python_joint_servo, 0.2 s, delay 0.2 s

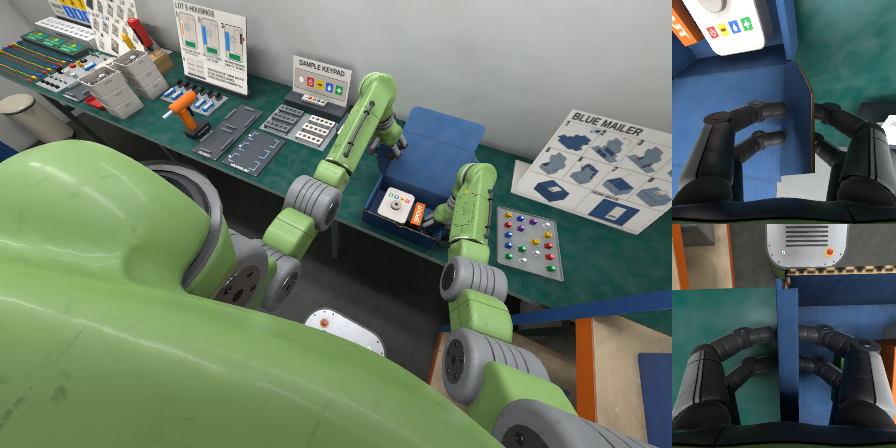R joints -8 27 26 41 122 149 37, 532 -124 7, -33 0 -94, -2 100 0, 16, tips 18 -16 130, 18 16 131, -18 16 130, -18 -16 130. L joints -1 16 63 32 49 -112 -60, 677 132 170, 32 -22 -92, 21 96 -16, 9, tips 19 21 130, 18 -4 130, -18 -5 131, -18 13 130. Torso joints 696. Base. Camera 89 31 724, 42 22 -88, 46 -89 0
right.servo_j([-0.137, 0.475, 0.450, 0.714, 2.124, 2.601, 0.637])
right.gripper.move(0.016)
right.move_thumb(0.018, -0.016, 0.130)
right.move_index(0.018, 0.016, 0.131)
right.move_middle(-0.018, 0.016, 0.130)
right.move_ring(-0.018, -0.016, 0.130)
left.servo_j([-0.020, 0.280, 1.106, 0.555, 0.858, -1.957, -1.054])
left.gripper.move(0.009)
left.move_thumb(0.019, 0.021, 0.130)
left.move_index(0.018, -0.004, 0.130)
left.move_middle(-0.018, -0.005, 0.131)
left.move_ring(-0.018, 0.013, 0.130)
torso.move(0.696)
base.move(0.000, 0.000, 0.000)

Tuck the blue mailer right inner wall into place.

right.servo_j([-0.137, 0.503, 0.421, 0.687, 2.130, 2.592, 0.644])
right.move_middle(-0.018, 0.017, 0.132)
left.servo_j([-0.020, 0.285, 1.102, 0.552, 0.857, -1.956, -1.055])
left.gripper.move(0.000)
left.move_thumb(0.019, 0.000, 0.120)
left.move_index(0.018, 0.017, 0.112)
left.move_middle(-0.018, 0.020, 0.108)
left.move_ring(-0.018, -0.014, 0.111)
